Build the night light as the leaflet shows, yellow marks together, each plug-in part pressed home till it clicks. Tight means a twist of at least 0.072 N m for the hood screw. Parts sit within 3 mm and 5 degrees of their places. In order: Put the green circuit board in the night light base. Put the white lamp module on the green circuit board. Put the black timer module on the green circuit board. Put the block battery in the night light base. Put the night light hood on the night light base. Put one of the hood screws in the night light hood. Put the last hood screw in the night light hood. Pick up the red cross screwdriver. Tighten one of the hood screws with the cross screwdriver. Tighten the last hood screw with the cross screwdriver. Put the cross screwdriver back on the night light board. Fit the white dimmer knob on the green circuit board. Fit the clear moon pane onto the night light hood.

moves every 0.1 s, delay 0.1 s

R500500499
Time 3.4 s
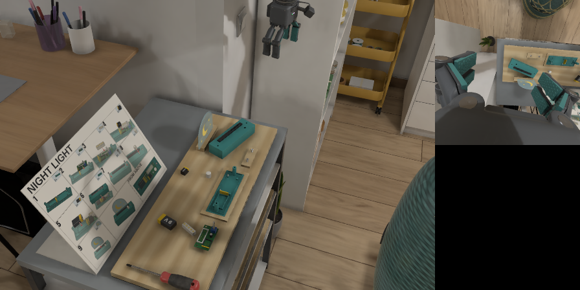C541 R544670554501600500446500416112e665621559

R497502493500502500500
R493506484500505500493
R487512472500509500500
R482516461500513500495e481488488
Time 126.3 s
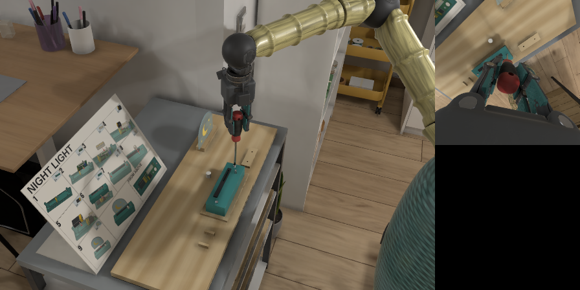C541 R511698496501600501598499522031e613639559

R500503501499555501500e508482490
R499503501500555500500
R500503501500555500500e506478485
R500503499501556500500
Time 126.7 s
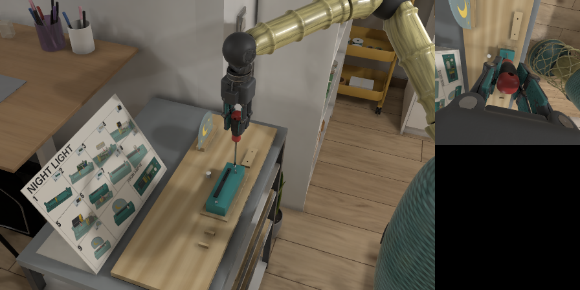C541 R511698497501600499583499444031e616630554

R500503501500557500500e506476482
R501503501500557500500
R500503501500557499500e505475477
R501503499501557499500e503474474
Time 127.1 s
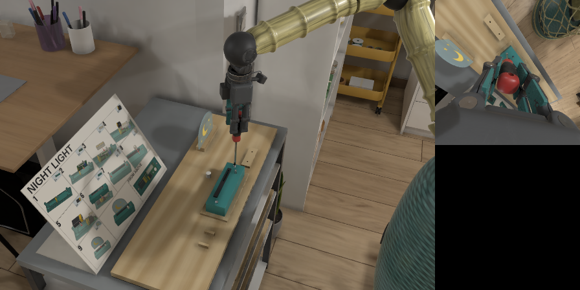C541 R511698497499600498514498401031e620619547

R501503498501558499500
R501503500500559499500e503472467
R501503499500559499500
R501503500499560499500e501473461
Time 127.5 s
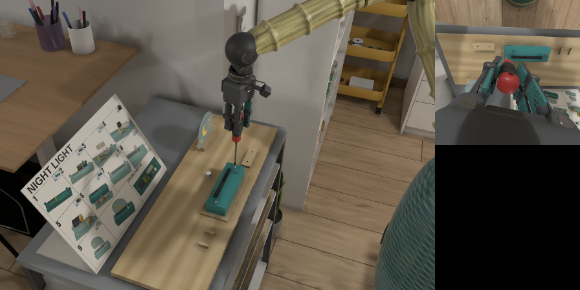C541 R511698497498600499434498425031e622608535

R501503499500560499500
R501503500500552499500e497478460
R499502500500541498500
R499499501500521498500
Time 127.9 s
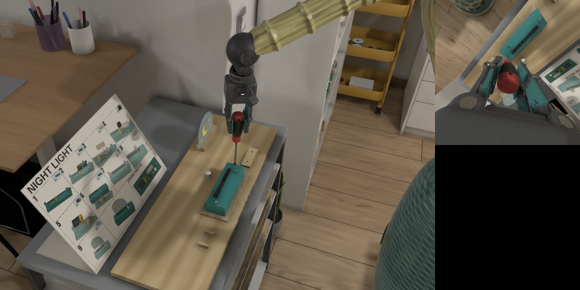C541 R511698496498600499400498496031e623597518

R501495500501501499500
R502494501500480500500e503508518
R501495501499463500500e502517534
R499499502499451500500e499524542
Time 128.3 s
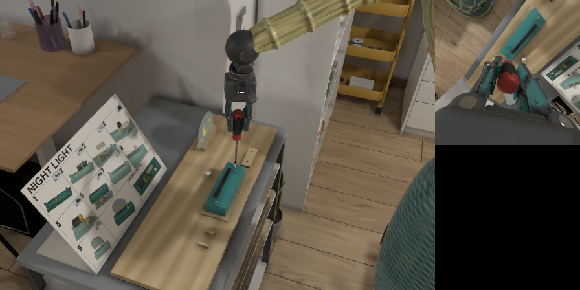C541 R511696497499600499401499486031e624596517

R499500500500445500500e497528541
R499500499500442500500
R500500499501441500500e493529534
R500500499501442500500
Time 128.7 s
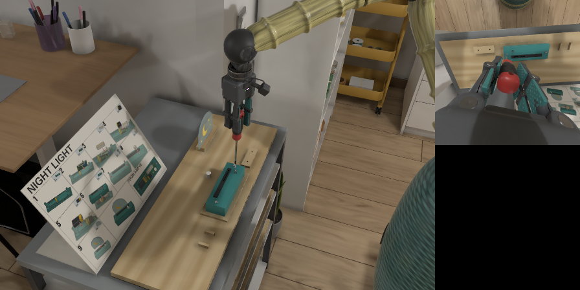C541 R511696497500600498444498417031e623607533

R500500500500443500500e492527527
R498500499500444499500
R498500500500444499500e490526521
R500501498501443500500
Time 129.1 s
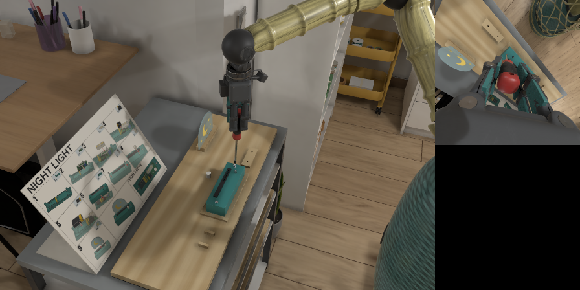C541 R511696497502600499526498403031e619618545

R500500499500443500500e493525519
R500499499500444500500
R500501500500444500500e492523515
R501501498501444500500e493523514
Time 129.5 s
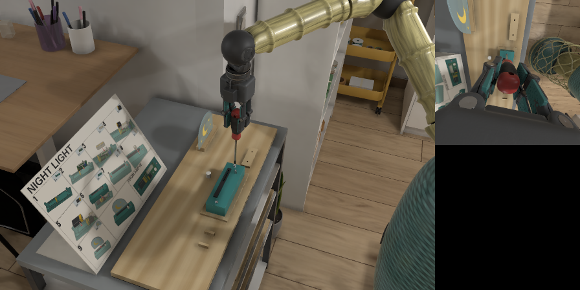C541 R510696497502600501590499456031e616629553

R501500498501445500500
R500500498501446500500e493520511
R499500500500447499500
R499500500500446499500e494521511
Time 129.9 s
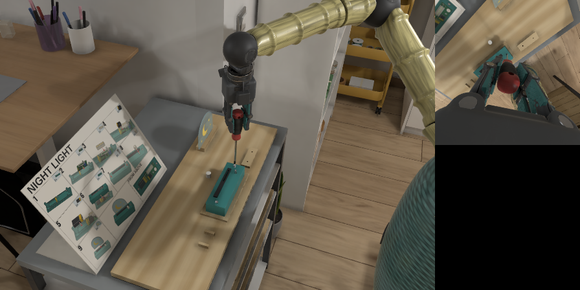C541 R511696496500600503593499536031e613638559

R501500500500446500500
R501500498501447500500e496520509
R502500498501450500500
R500501500500455500500e496516507
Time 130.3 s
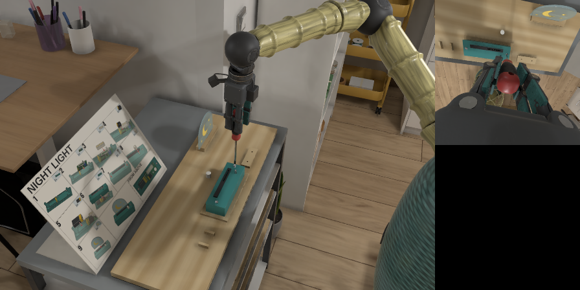C541 R511696496498600502539498592031e611647563

R499500500500472499500
R500499500500490500500
R500500499500498500500
hold
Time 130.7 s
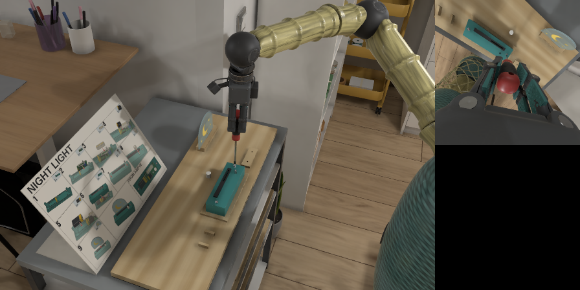C541 R511697496498600502506498600031e610651565

hold
hold
R500503500
R501507500500503501500
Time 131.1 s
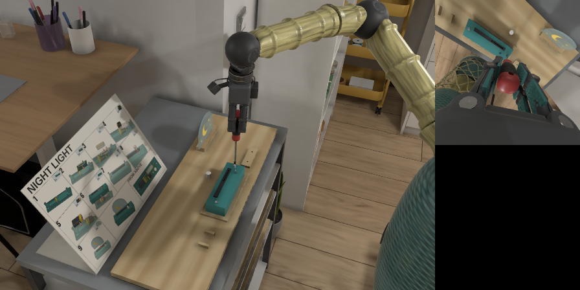C541 R511697496498600502506499600031e610651565

R500506501499520500500e502499500
R500503501498539499500e502492496
R500503499499550499500
R500503499499553499500e503482492
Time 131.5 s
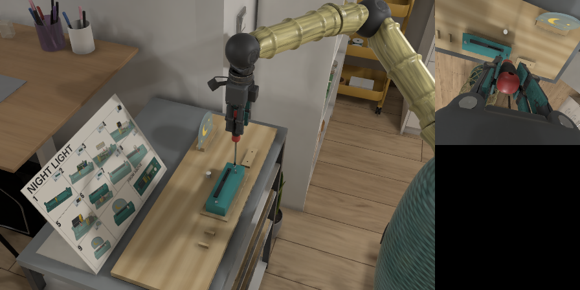C541 R511698497498600501543500590031e611650564

R499503499499554499500
R498503499499555499500e504483491
R500503500499555500500
R501503499500554501500e506482491
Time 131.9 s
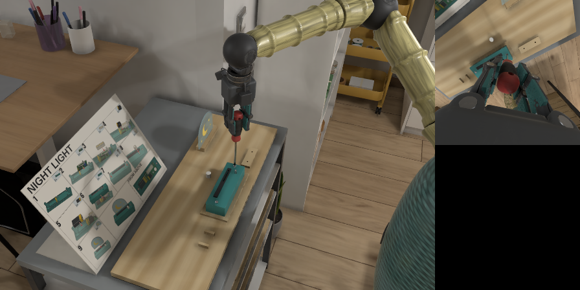C541 R511698497500600501595499531031e613641560

R499503500500554500500
R499503499500555500500e504479487
R499503500500555500500
R499503501500556500500e507478485
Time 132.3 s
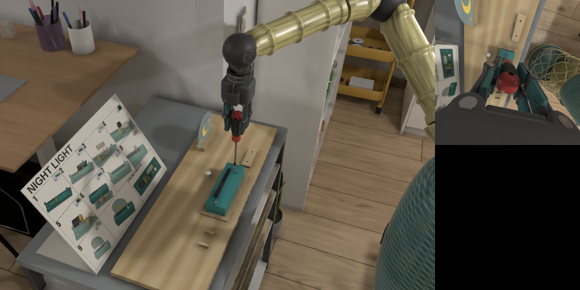C541 R511698496501600500588499452031e616633556

R499503501500557500500
R500503501500557500500e507475482
R501503500501557500500e506475481
R501503500501557500500
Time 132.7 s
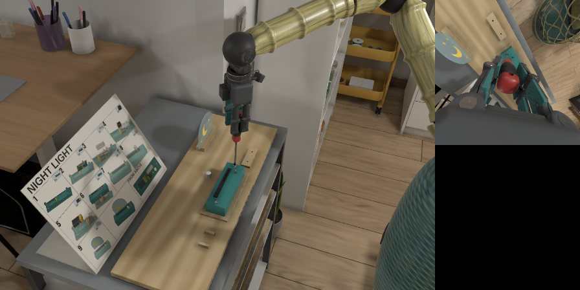C541 R511698497500600498523498403031e619623549

R500503500501557499500e505473473
R501503499501558499500
R501503499501560499500e504471467
R501503500500560499500
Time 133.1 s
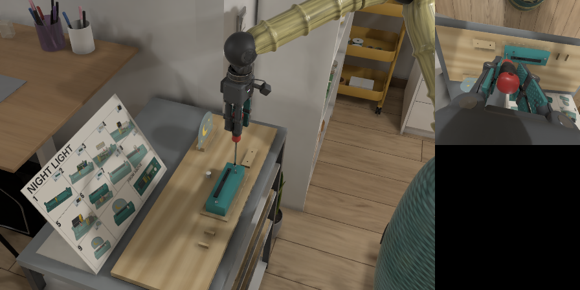C541 R511698497499600498441498419031e622611539

R501503500500559499500e501472461
R501503500500556499500
R501502499501550499500e498477461
R500499500501528498500
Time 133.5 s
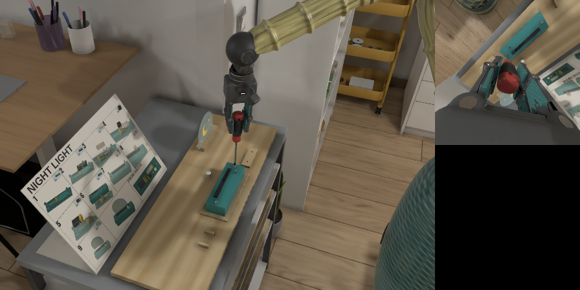C541 R511698497498600498400498491031e624600523

R500495500501503498500
R501494501500480499500
R501495501499464500500
R500499500499452500500e499525538
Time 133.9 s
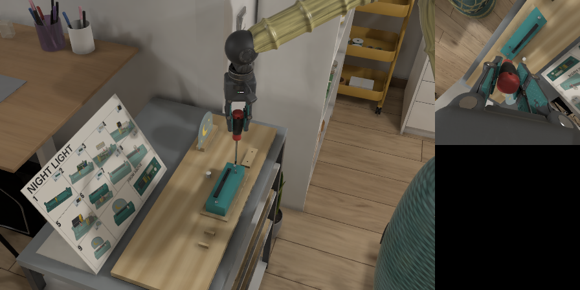C541 R511697497499600499401499485031e623598520

R499501500500444500500
R498501500500441499500e493530537
R499499500500441499500
R500500500500442500500e493528529
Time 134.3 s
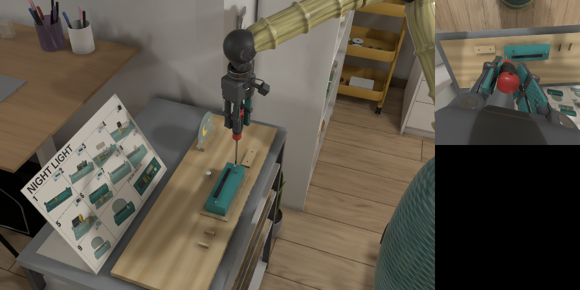C541 R511697497501600498444499417031e622609536

R499500500500443500500
R500500498501444500500e492526522
R500500497501444500500
R499501499500443499500e492524518
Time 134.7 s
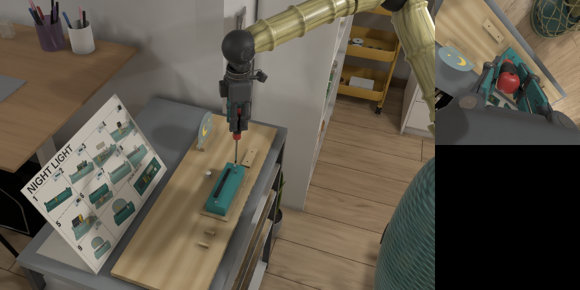C541 R511697497502600500527499404031e619621547

R499500500500443499500e492524517
R500500500500444500500
R501500498501444500500e494522514
R501500498501444500500
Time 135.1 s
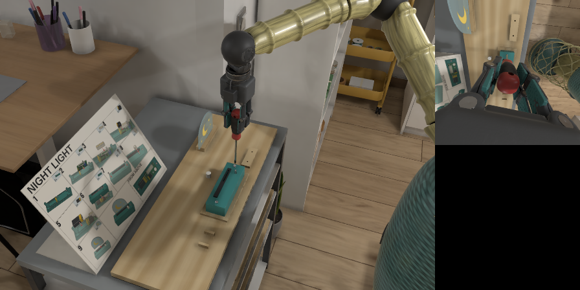C541 R511697497502600501590499457031e616630554

R499501498501445499500e494521512
R499500499500446499500
R501500500500446500500e496521512
R501500500500446500500
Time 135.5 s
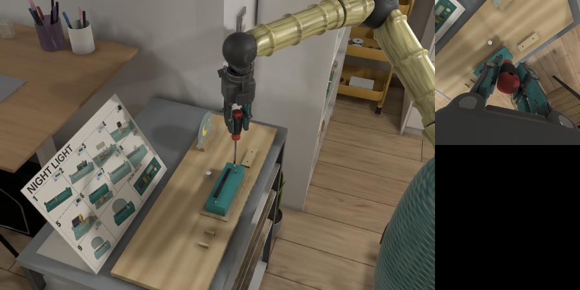C541 R511697496500600503593499537031e613639559

R501500500500447500500e495520510
R500500498501447499500
R501501499501449500500e495519508
R501500500500455500500
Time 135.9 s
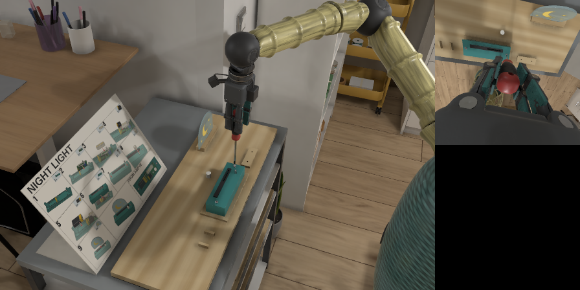C541 R511697496498600502538498592031e611648564

R501500501500472500500
hold
R500499498
hold
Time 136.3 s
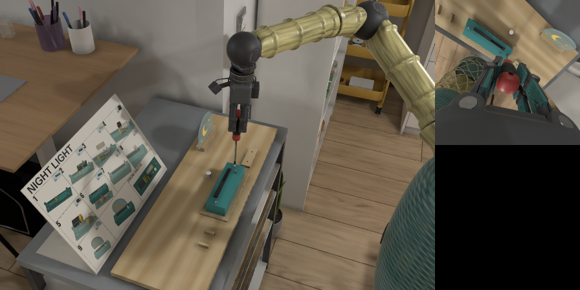C541 R511697496497600501505499600031e611652566

R500500500500500500500
hold
hold
R500503498
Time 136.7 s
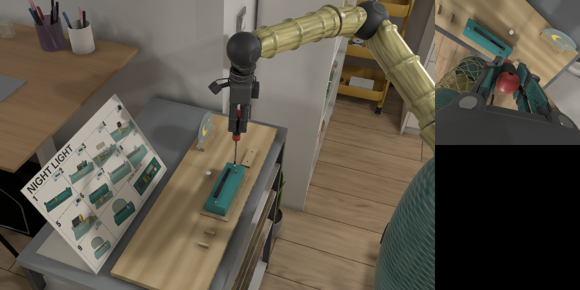C541 R511697496497600501505499600031e611652566

R499507499499502499500
R498506499499518498500e498501499
R498503500498537498500e500494497
R499503500498549499500
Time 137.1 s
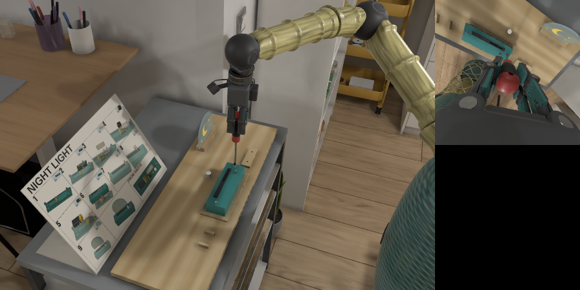C541 R511698496499600501523499597031e610652565

R500503499499553500500e506484494
R500503500499554500500
R500503499499554500500e506483493
R500503500499555500500
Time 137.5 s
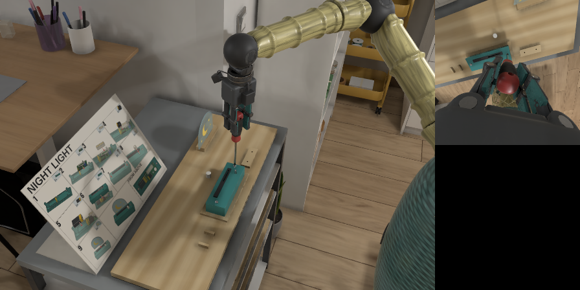C541 R511698497500600500585500552031e612645562

R499503499500555500500e505482491
R499503499500555500500
R499503500500554500500e506480488
R499503500500554500500
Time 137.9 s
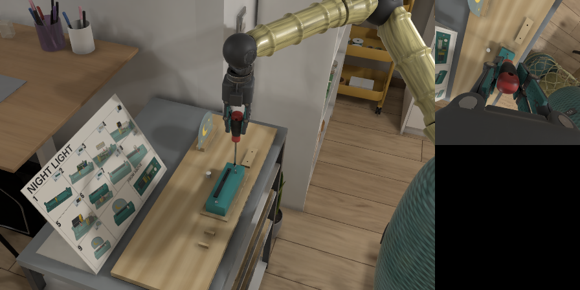C541 R511698496500600500596500474031e614636558

R500503501500555500500e506479487
R500503501500555500500
R501503501500555500500e506477484
R501503499501556500500
